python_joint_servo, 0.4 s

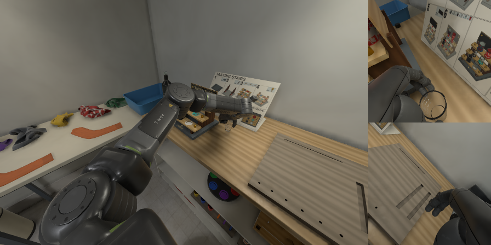R joints 122 82 -92 127 88 -73 33, 400 -301 233, 8 2 -100, 96 26 9, 61, tips 14 9 124, 24 85 126, 6 85 125, -10 40 66, -21 39 60. L joints 102 27 -119 63 66 -74 130, 680 312 58, 34 -6 -94, -18 -98 0, 50, tips 15 -14 125, 23 -80 125, 6 -80 125, -10 -40 66, -22 -39 60. Torso joints 286. Base. Head 46 34. Camera 77 62 512, 55 59 -59, 72 -70 -3
right.servo_j([2.127, 1.429, -1.610, 2.209, 1.527, -1.271, 0.572])
right.gripper.move(0.061)
right.move_thumb(0.014, 0.009, 0.124)
right.move_index(0.024, 0.085, 0.126)
right.move_middle(0.006, 0.085, 0.125)
right.move_ring(-0.010, 0.040, 0.066)
right.move_little(-0.021, 0.039, 0.060)
left.servo_j([1.778, 0.471, -2.082, 1.096, 1.158, -1.286, 2.273])
left.gripper.move(0.050)
left.move_thumb(0.015, -0.014, 0.125)
left.move_index(0.023, -0.080, 0.125)
left.move_middle(0.006, -0.080, 0.125)
left.move_ring(-0.010, -0.040, 0.066)
left.move_little(-0.022, -0.039, 0.060)
torso.move(0.286)
base.move(0.000, 0.000, 0.000)
head.move(0.800, 0.602)

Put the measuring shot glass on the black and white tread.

right.gripper.move(0.062)
right.move_thumb(0.015, 0.008, 0.124)
right.move_little(-0.021, 0.039, 0.059)
left.servo_j([1.777, 0.470, -2.082, 1.094, 1.158, -1.286, 2.273])
left.gripper.move(0.043)
left.move_thumb(0.015, -0.016, 0.125)
left.move_index(0.024, -0.077, 0.125)
left.move_middle(0.006, -0.072, 0.125)
left.move_ring(-0.010, -0.040, 0.065)
left.move_little(-0.021, -0.039, 0.060)
